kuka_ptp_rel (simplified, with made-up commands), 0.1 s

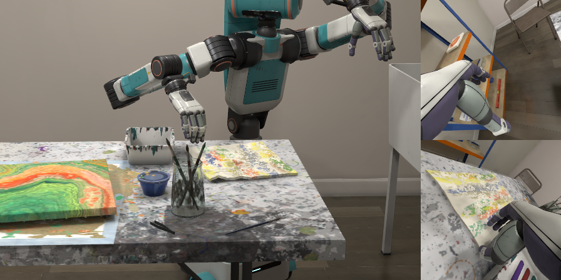R joints -37 55 70 129 80 -76 2, 361 -471 807, 2 0 -100, 100 7 2, 45, tips 15 18 122, 21 78 123, 4 77 123, -13 78 120, -28 80 107. L joints 123 8 -75 73 70 -97 62, 637 -67 1047, 0 0 -100, -100 0 0, 93, tips 15 10 122, 21 -103 119, 4 -105 123, -13 -106 119, -28 -102 98. Torso joints 196. Camera 2002 -1551 1355, -79 55 -27, 57 82 0

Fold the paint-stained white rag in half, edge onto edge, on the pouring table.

R: PTP_REL {A1 -0.09, A2 -0.52, A3 -1.36, A4 0.00, A5 -0.88, A6 1.13, A7 -0.54}
R: GRIP(44.9)
L: PTP_REL {A1 0.00, A2 0.06, A3 0.02, A4 0.07, A5 0.01, A6 -0.01, A7 0.02}
